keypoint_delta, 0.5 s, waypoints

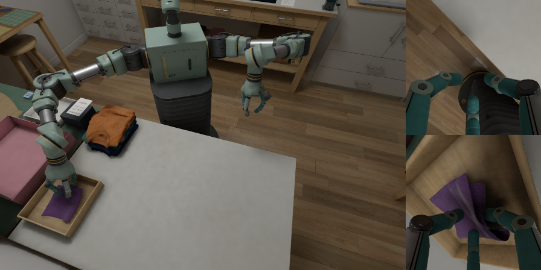R -555 817 313, -12 90 -41, 96 21 18, 32, tips 0 -24 147, 21 12 146, -20 12 147. L 206 682 630, 4 98 -21, -55 -15 -82, 38, tips 0 27 147, 23 -14 146, -23 -14 147. Base. Camera 863, 0 81 59, 100 0 0

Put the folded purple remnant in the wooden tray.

R506467516498507511508506514t500499500i500500500m499500500 L500500500498499496503501504t500499500i500501500m500501500 B500500500
